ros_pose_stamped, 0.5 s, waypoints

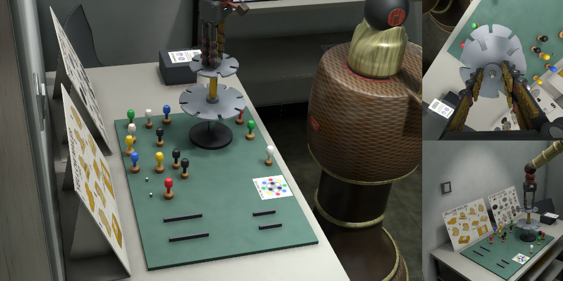R 535 -24 286, -1 0 -100, 77 64 0, 36. Base. Camera 1055 1434 1146, -27 -76 -60, -95 31 4
pose: {position: {x: 0.5352, y: -0.0241, z: 0.2862}, orientation: {x: -0.426, y: -0.905, z: 0.000, w: 0.003}}
gripper: {position: 0.0362}
base: {forward: 0.0000, left: 0.0000, turn_left: 0.000}

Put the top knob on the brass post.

pose: {position: {x: 0.5357, y: -0.0249, z: 0.2911}, orientation: {x: -0.415, y: -0.910, z: 0.001, w: 0.003}}
gripper: {position: 0.0474}
base: {forward: 0.0001, left: 0.0001, turn_left: 0.000}
